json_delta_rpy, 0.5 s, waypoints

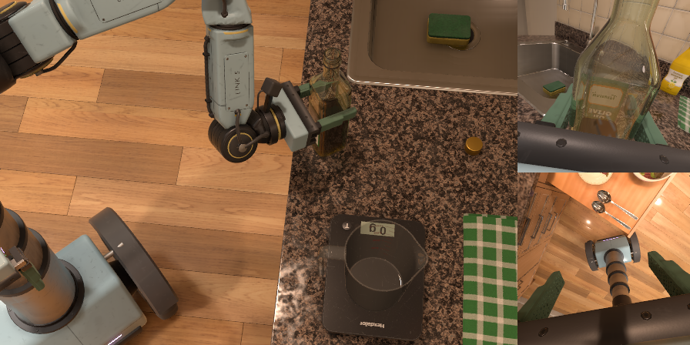R 422 3 422, 0 0 -100, 0 -100 0, 110. L 333 644 143, 21 97 -12, 98 -21 -1, 62. Camera 860 122 1314, -38 24 -89, 61 79 -5

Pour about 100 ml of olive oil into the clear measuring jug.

{"right": {"position": {"x": -0.2, "y": -0.1, "z": 0.1}}, "left": {"position": {"x": 17.0, "y": -4.6, "z": 29.3}, "rotation": {"roll": 1.4, "pitch": 8.1, "yaw": -4.3}, "grip": 0.47}}
